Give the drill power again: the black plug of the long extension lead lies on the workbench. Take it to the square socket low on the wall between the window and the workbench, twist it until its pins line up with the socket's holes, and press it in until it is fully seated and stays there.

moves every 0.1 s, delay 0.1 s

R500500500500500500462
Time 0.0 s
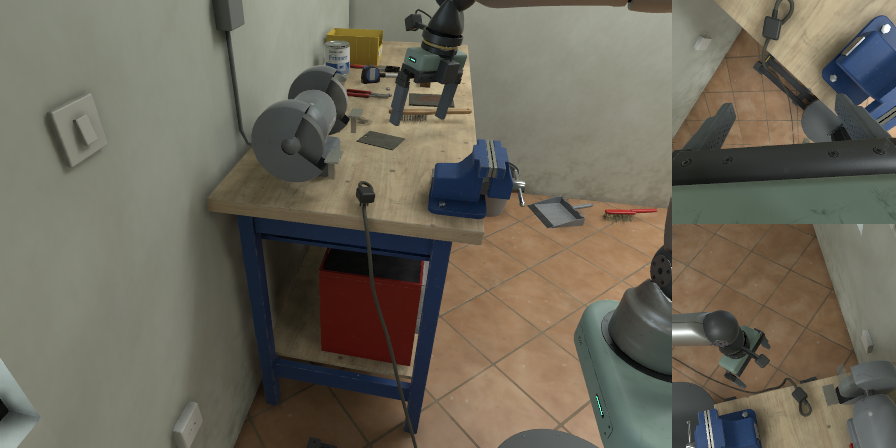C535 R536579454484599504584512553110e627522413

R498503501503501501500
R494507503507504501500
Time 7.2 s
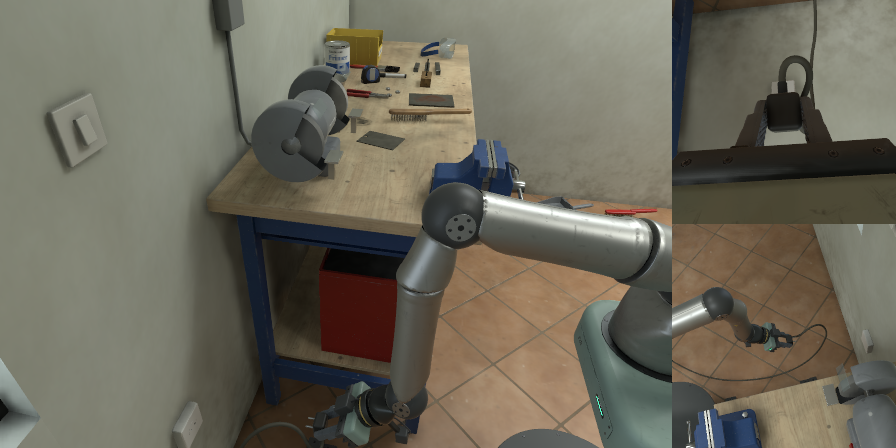C535 R486720383431570518475501403035e540591389

hold
B503500500
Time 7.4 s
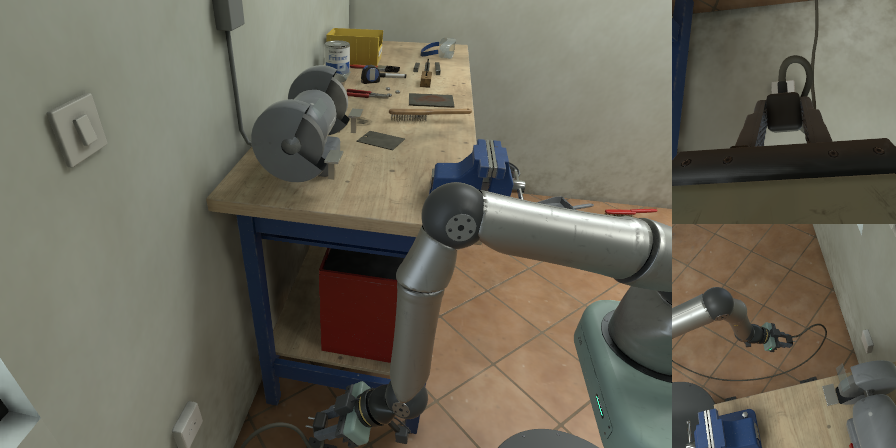C535 R486720383431570518475501403035e540591389

B512500500
B525500500
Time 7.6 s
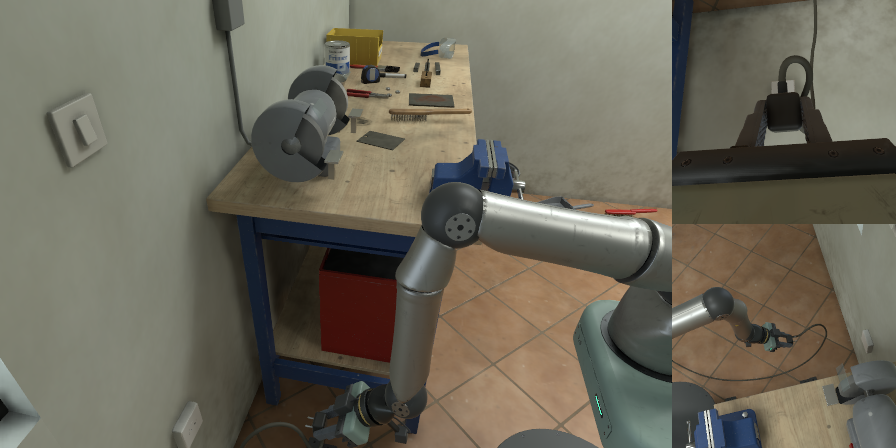C535 R485720383431570518475501403035e540591389

B539500500
B550500500
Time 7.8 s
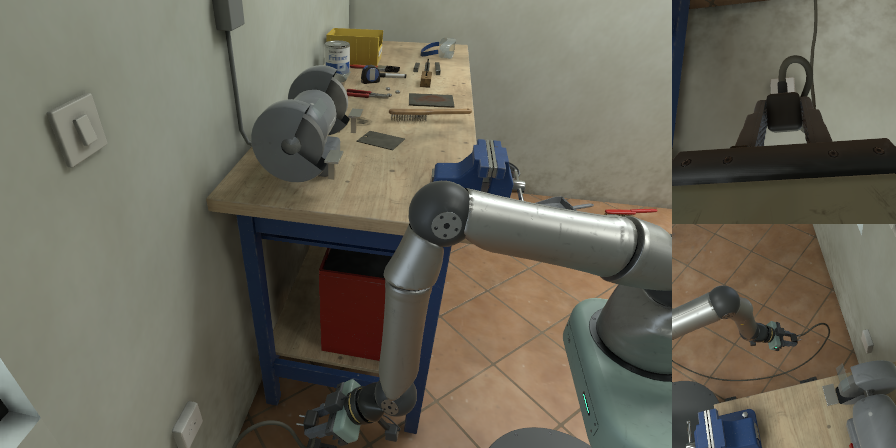C535 R479720384431570518475501403035e535591391

B557500499
R500500500500501501500 B560500499
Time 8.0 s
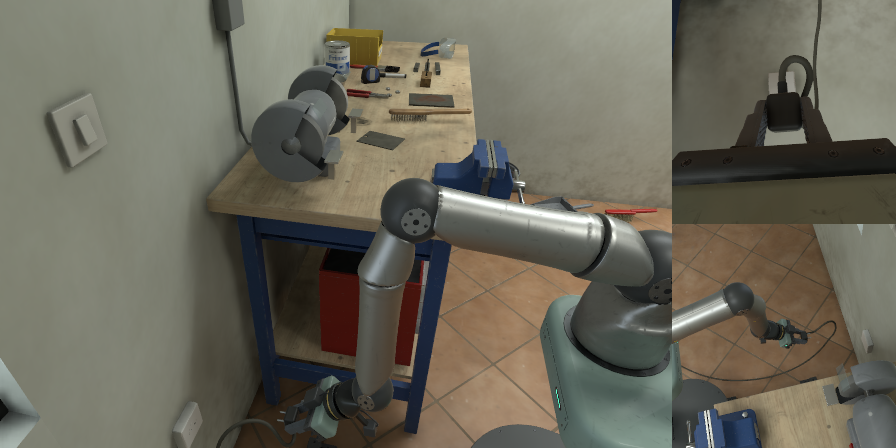C535 R468720387431570518475501403035e525591393

B559500500
R500500500 B555500500
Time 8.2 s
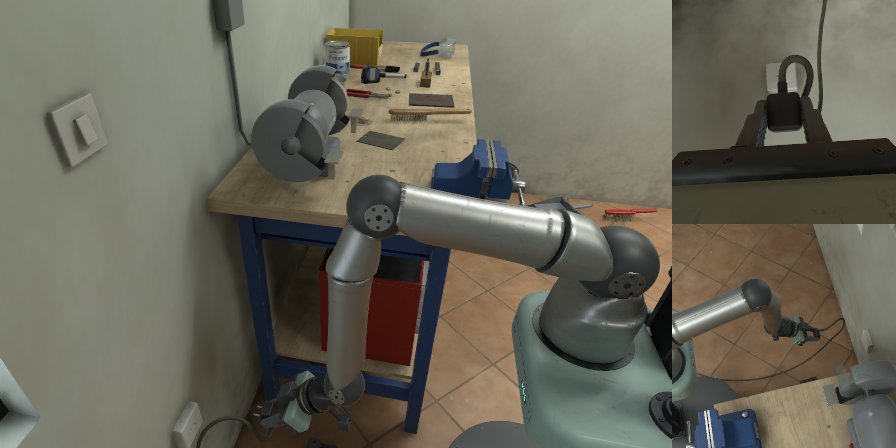C535 R455720391431570519474501403035e512591396

B548500500
B538500500
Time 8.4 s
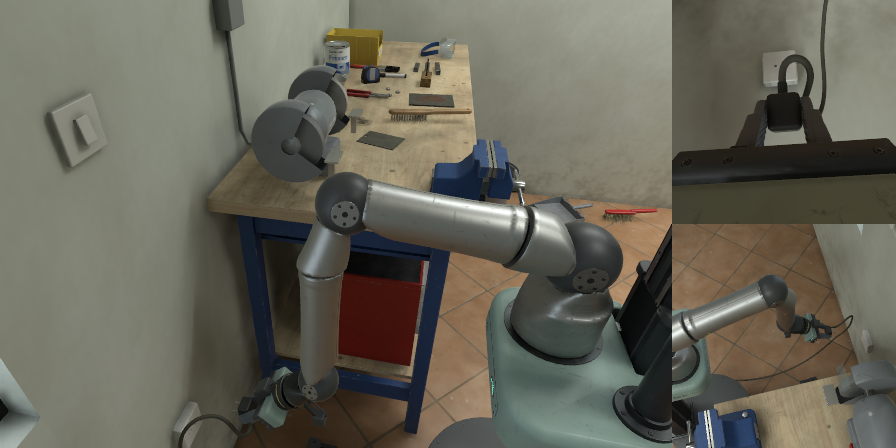C535 R443720394431570519474501403035e499591399

B525500500
B511500500
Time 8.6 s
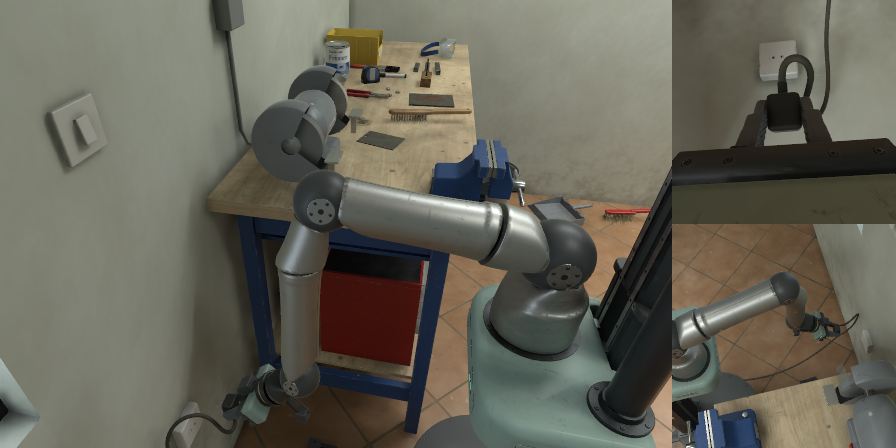C535 R437720395431570519474501403035e491591401

hold
hold
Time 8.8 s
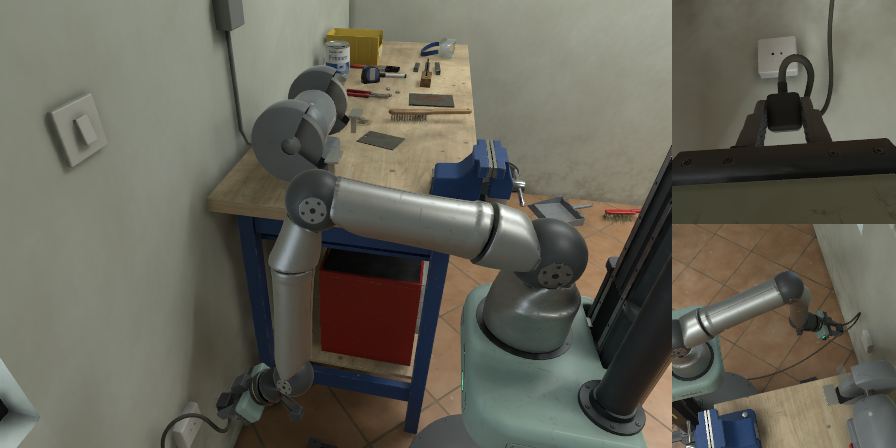C535 R434720396431570519475501403035e488591402

hold
hold
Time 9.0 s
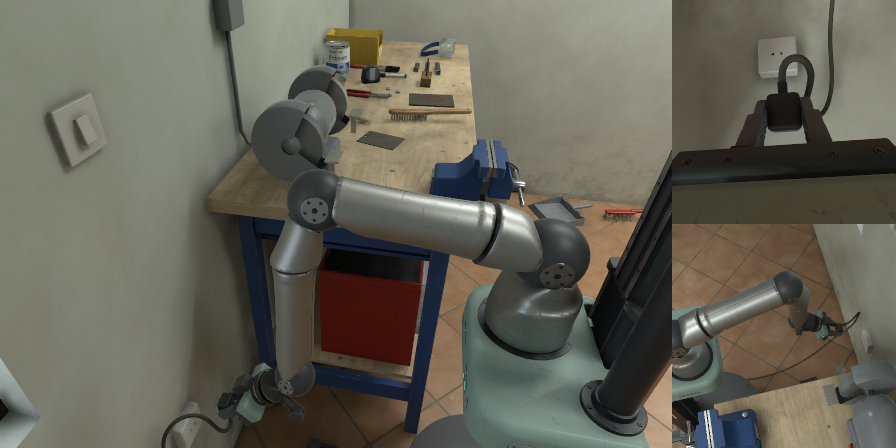C535 R434720396431570519475501403035e488591402

hold
R497511502
R493523504
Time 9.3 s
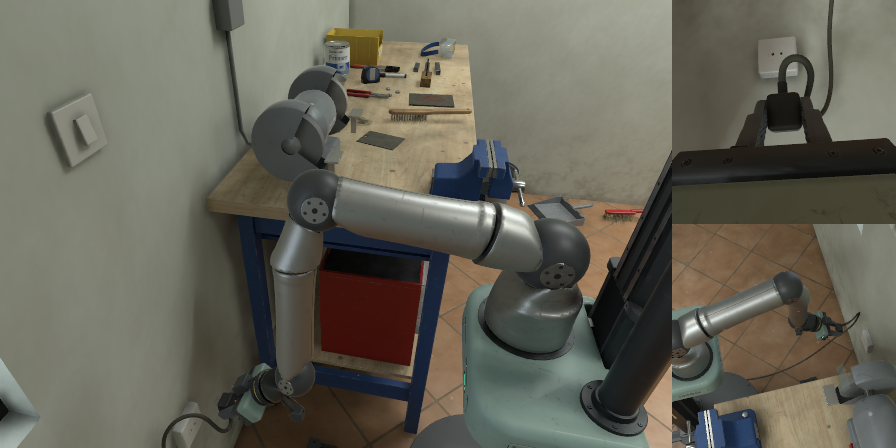C535 R434720396431570519475501403035e488591402

R489533506
R487539507
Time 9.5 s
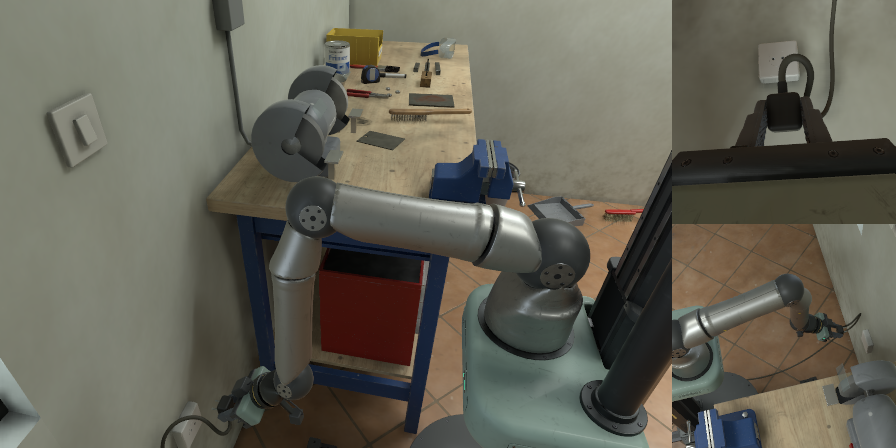C535 R433725397431570519475501403035e487596402

R487542507
R486542508
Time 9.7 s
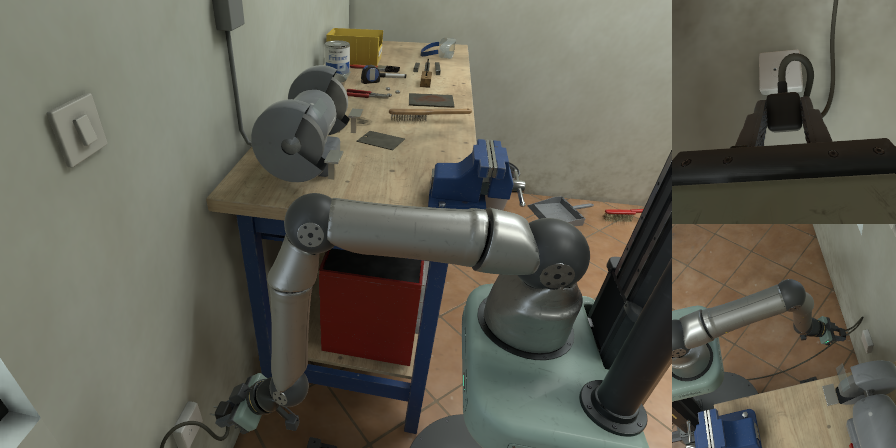C535 R430734398431570519474501403035e486605402

R484541508
R482539508499501500500
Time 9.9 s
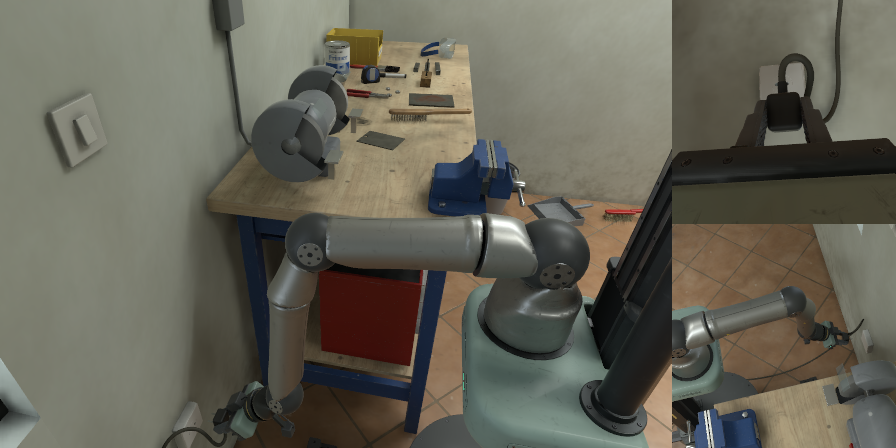C535 R427743400431569519474501403035e486615402

R481531507
R481521506
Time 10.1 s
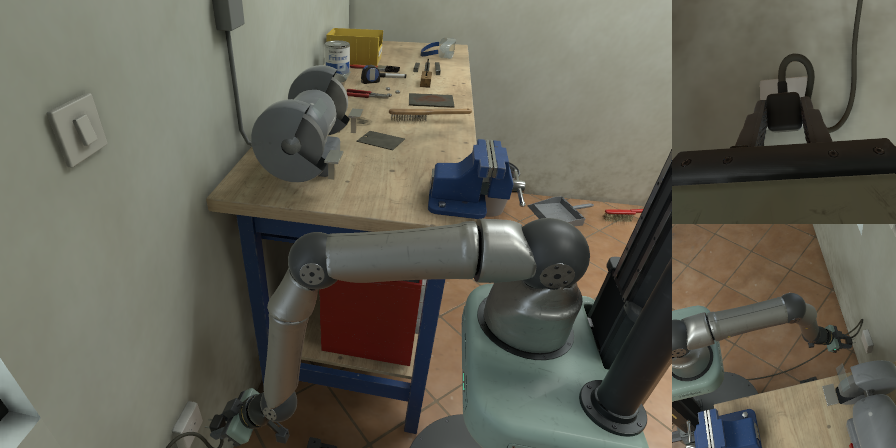C535 R423752402431570519474500403035e487624402

R483513504
R487507503
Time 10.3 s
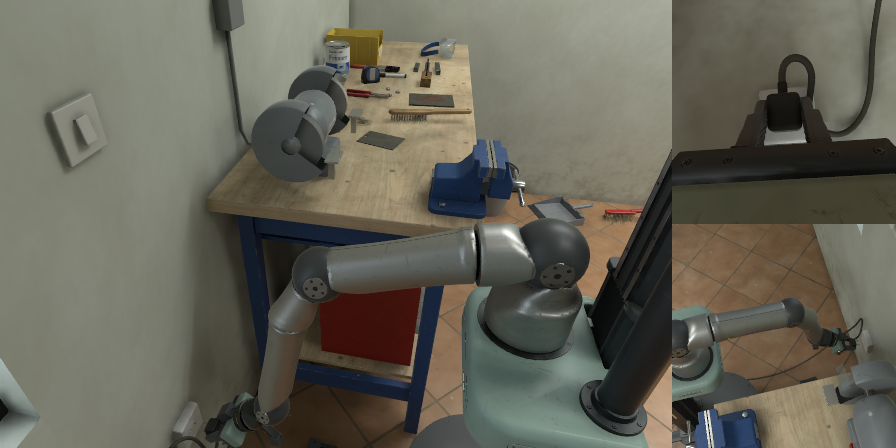C535 R418757404431570519474500403035e488631401

R493502502
R498500501500500501500
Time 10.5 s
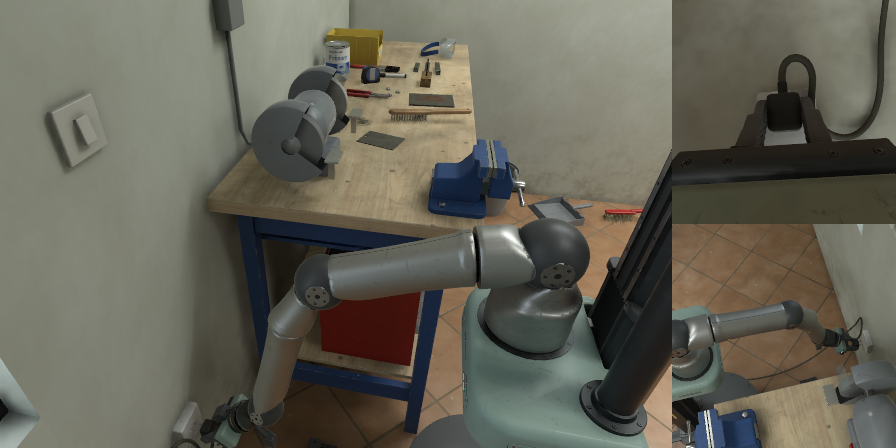C535 R416759404431570519474500403035e489634401

hold
hold
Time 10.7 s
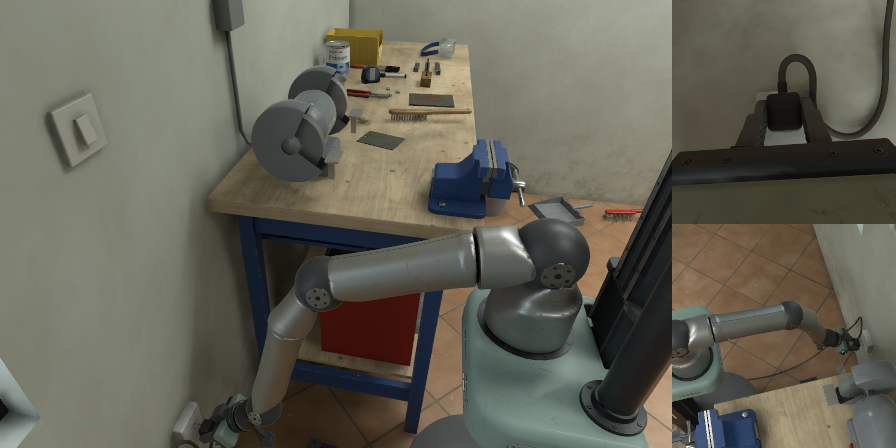C535 R415759404431570519474500403035e489634401

R498500500
R496500501499501500500
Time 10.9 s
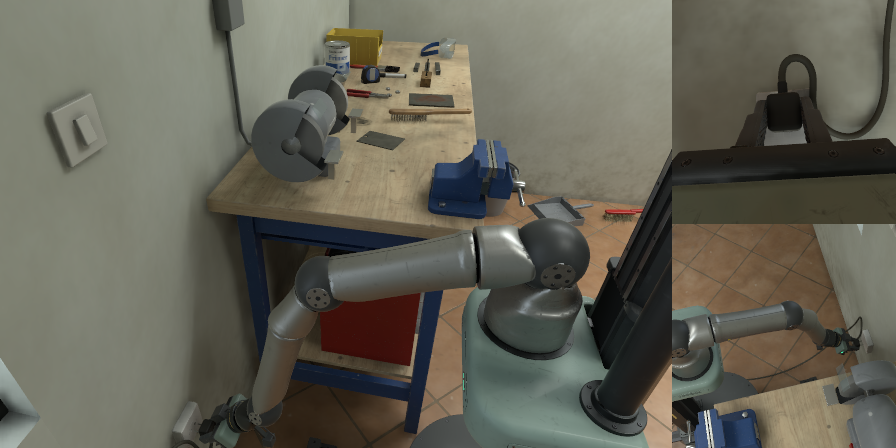C535 R415759404431570519474500403035e489634401

R494500501
R493500501
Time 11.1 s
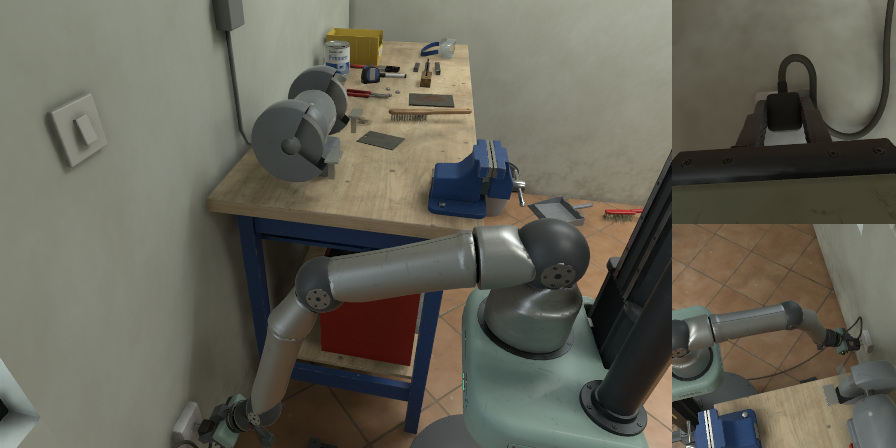C535 R414759405431570519474500403035e489635400

R492500502
R491499503
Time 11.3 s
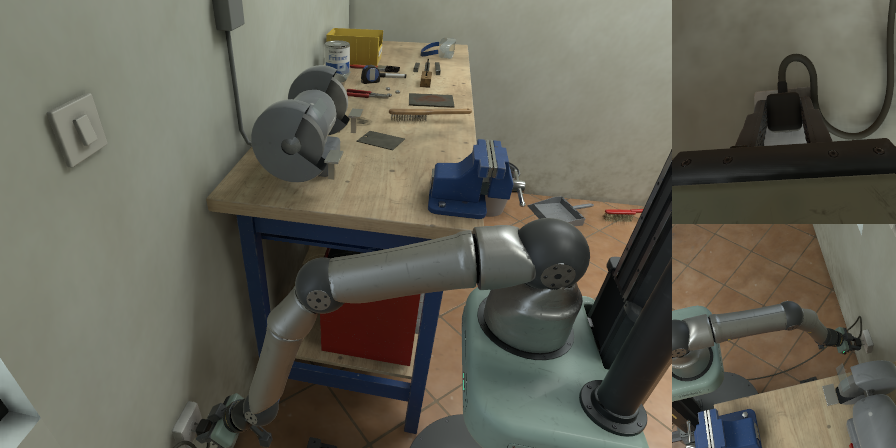C535 R413759405431570519474500404035e489635400

R489500503
R486500503
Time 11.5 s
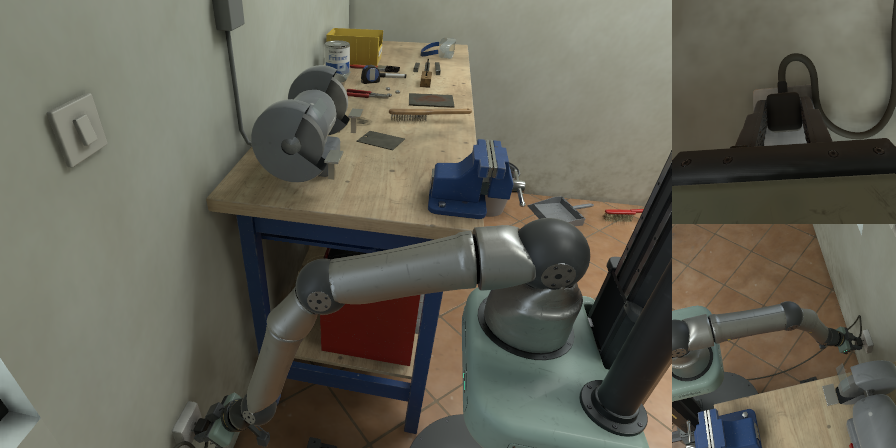C535 R412759405431570519474500403035e489636400

R486499503
R484499504
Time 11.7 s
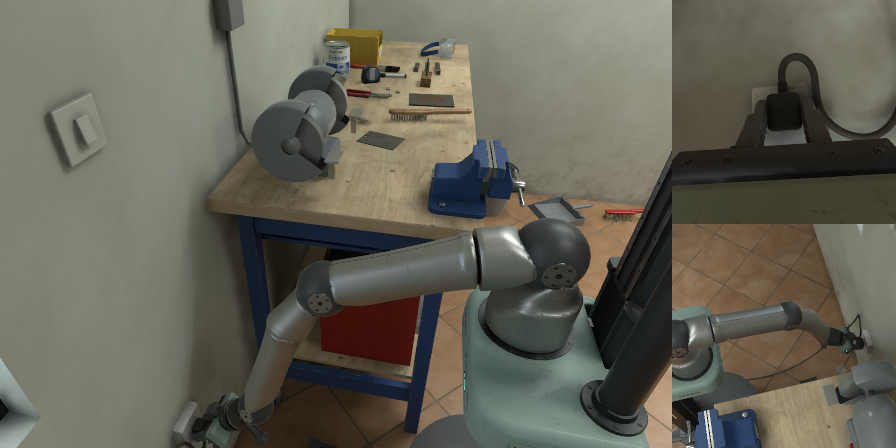C535 R410759405431570519474500404035e490637399

R486499503
R488499503
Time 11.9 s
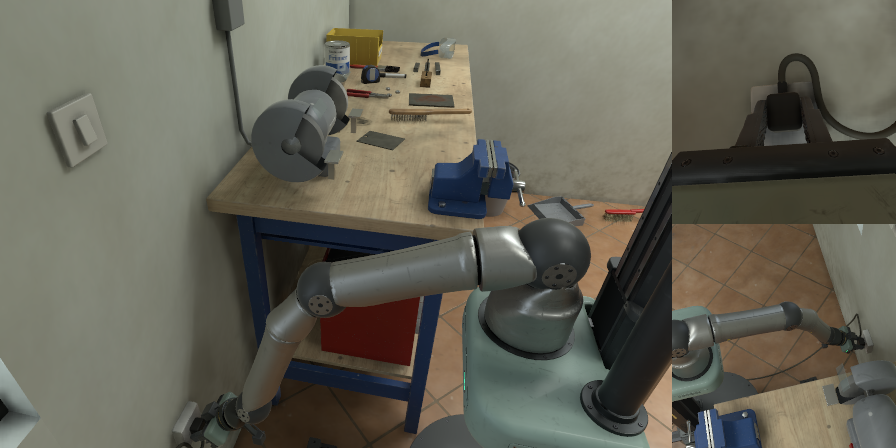C535 R409759406431570518474500403035e490637399

R492499502
R496500501
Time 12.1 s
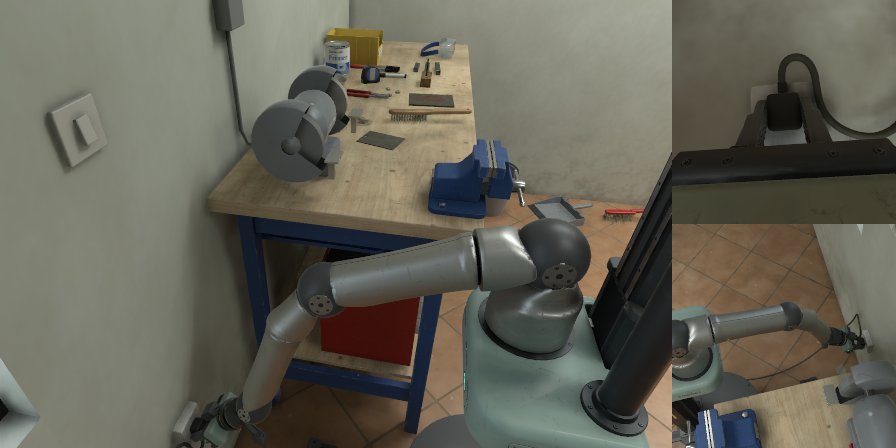C535 R409759406431570518474500403035e490637399

R499500501
R500500500
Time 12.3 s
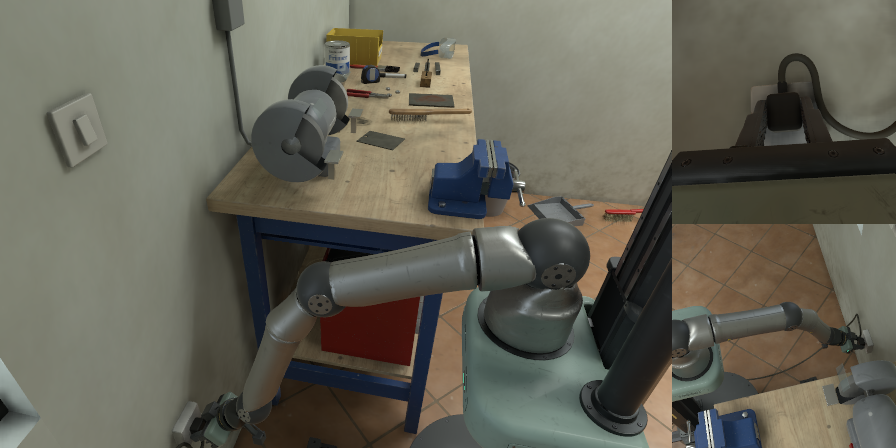C535 R409759406431570518474500403035e490637400

hold
R500500500
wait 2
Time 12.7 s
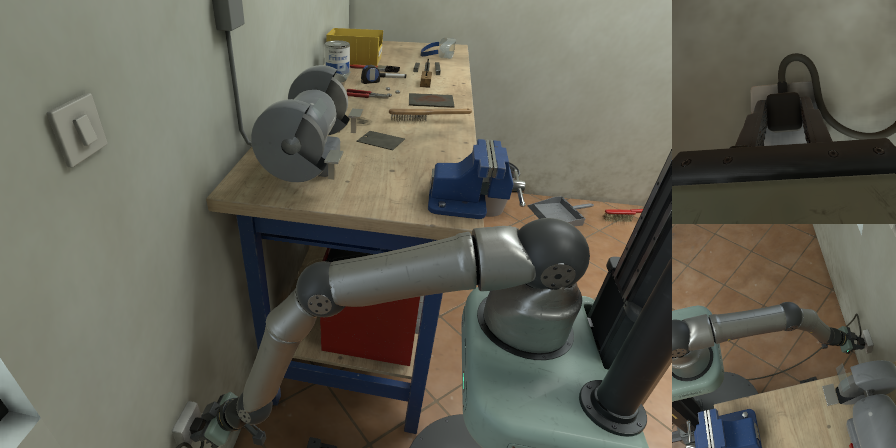C535 R409759406431570518474500403035e490637400

hold
R501500500
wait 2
R502500500500501500522
hold
